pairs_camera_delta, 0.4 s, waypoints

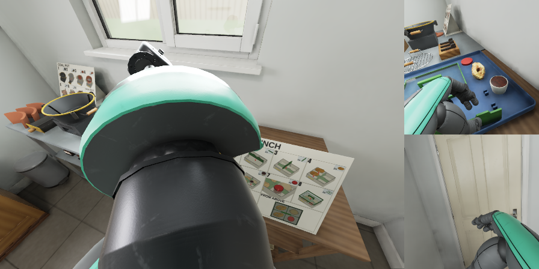R 490 160 -54, 58 4 81, 80 13 -58, 96, tips 15 -12 123, 21 106 124, 4 106 125, -13 107 122, -28 104 102. L 5 -60 809, 11 33 94, 92 32 -22, 21, tips 15 -29 125, 24 -65 125, 6 -65 126, -10 -40 66, -22 -40 59. Base. Head 79 44. Camera 1459, -1 -72 -70

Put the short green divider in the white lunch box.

R: position x=+0 y=+0 z=+0 | L: position x=+1 y=+17 z=+25 thumb thumb_x=+0 thumb_y=+0 thumb_z=-1 index index_x=+0 index_y=+0 index_z=+0 ring ring_x=+0 ring_y=+0 ring_z=+0 little little_x=+0 little_y=+0 little_z=+0 | base forward=+0 left=+0 turn_left=+0.0
